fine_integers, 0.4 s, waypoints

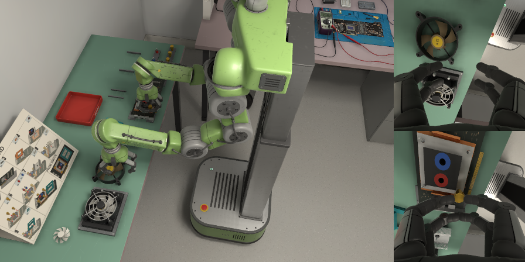R 441 -63 41, -2 7 -100, -97 -24 0, 14, tips 19 -15 131, 18 15 131, -18 5 130, -18 -7 130. L 457 298 115, 0 0 -100, -97 -24 0, 61, tips 18 38 141, 18 -38 140, -18 -39 140, -18 39 140. Base. Camera 43 892 1295, 11 -57 -82, -98 -18 0
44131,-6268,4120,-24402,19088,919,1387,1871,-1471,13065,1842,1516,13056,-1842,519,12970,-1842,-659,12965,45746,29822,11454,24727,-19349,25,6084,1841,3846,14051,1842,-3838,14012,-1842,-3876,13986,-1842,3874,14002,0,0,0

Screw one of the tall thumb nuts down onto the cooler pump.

45621,-6537,4009,-14199,27338,557,0,1871,-714,12667,1842,322,12458,-1842,-383,12468,-1842,241,12464,45751,29834,11454,24728,-19349,16,6125,1841,3858,14050,1842,-3844,14020,-1842,-3874,13966,-1842,3904,14007,-7,0,1
